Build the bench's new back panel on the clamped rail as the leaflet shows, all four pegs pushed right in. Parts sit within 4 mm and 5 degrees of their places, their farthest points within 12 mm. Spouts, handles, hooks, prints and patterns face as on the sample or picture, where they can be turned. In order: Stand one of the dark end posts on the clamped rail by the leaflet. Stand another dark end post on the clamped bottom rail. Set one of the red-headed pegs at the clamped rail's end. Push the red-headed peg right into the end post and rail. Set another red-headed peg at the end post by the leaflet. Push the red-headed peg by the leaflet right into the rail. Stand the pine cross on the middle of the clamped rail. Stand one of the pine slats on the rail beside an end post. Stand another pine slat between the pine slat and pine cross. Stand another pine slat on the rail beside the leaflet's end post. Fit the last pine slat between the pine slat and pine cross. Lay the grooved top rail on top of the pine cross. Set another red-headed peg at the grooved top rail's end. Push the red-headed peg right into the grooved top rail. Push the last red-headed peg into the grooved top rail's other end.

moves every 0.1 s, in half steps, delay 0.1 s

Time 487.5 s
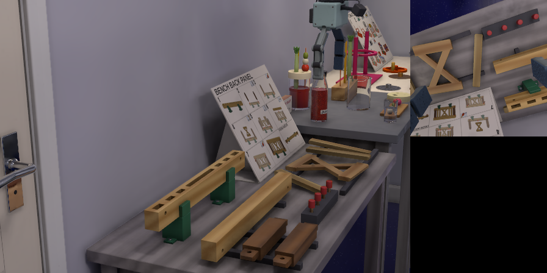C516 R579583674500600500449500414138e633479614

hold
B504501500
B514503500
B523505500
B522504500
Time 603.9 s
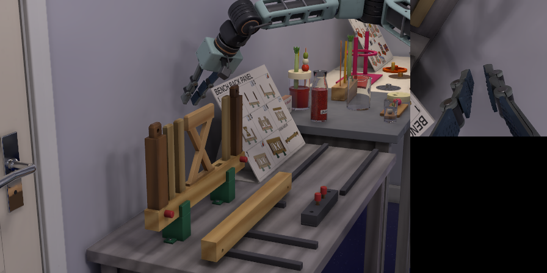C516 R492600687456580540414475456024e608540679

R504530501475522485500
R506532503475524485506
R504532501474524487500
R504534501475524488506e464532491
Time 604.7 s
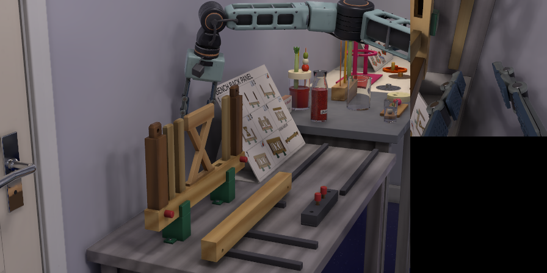C516 R494615688484597518401484496045e594550675

R506556505483530492500
R507564507484530491500
R512568508486530492500
R510572510487532493500
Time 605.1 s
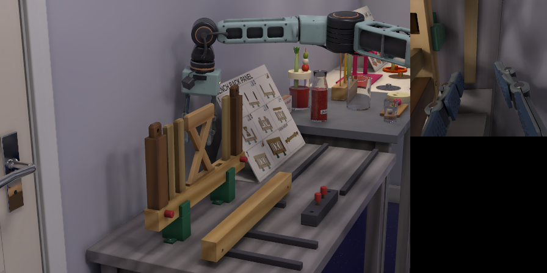C516 R496628689493600507402492521048e588557672

R509574508491530495500
R507576507494526495500
R506572505496520496500
R506562505497516497500
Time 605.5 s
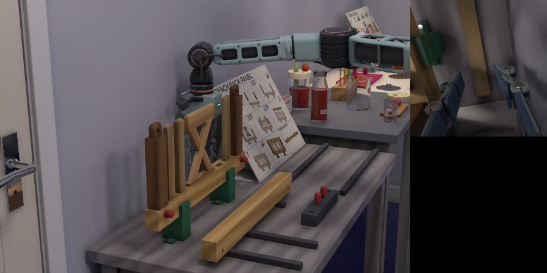C516 R497644691498600501409498541048e584566670

R504540504500510500500
R501522501
R501508501
R500504500500500500500
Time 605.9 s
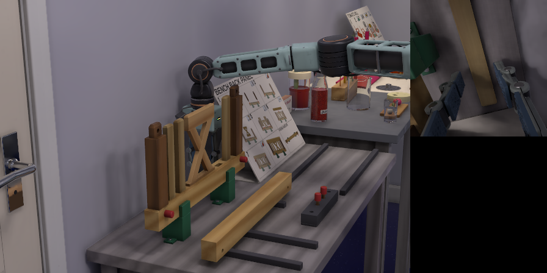C516 R498652692499600500412499547048e583571669

hold
hold
hold
R499506501
R499514501
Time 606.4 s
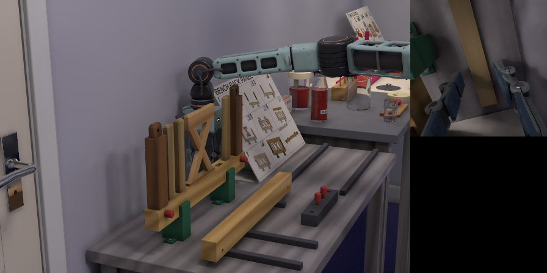C516 R498652692499600500412499547048e583571669

R499522501
R499526501
R500522500
R500514500500500500460
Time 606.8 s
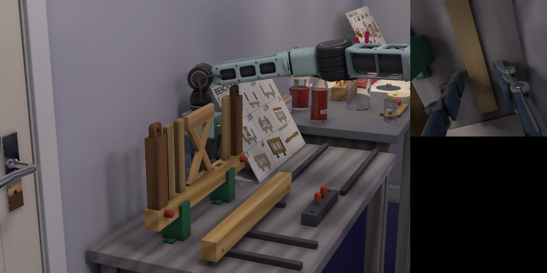C516 R498657692499600500412499547048e582574668

R501514501501500499460
R503516500501500499460
R503516497499498499466
hold
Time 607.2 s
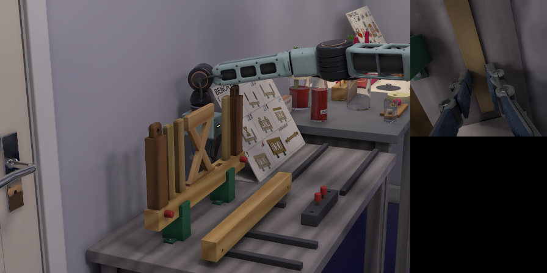C516 R498657692498600501411498546008e582574668

hold
hold
R504510498
R504502498500500497540
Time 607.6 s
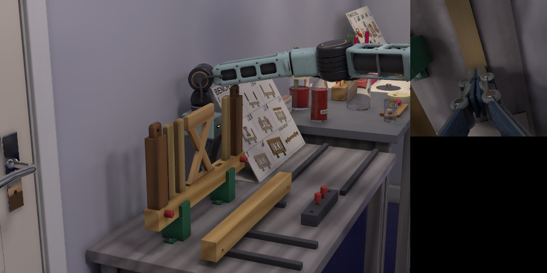C516 R498657692498600501411498546000e582574668

R503490500500500497540
R500478500499500499540e501494501
R499472499500500500537
R500482500
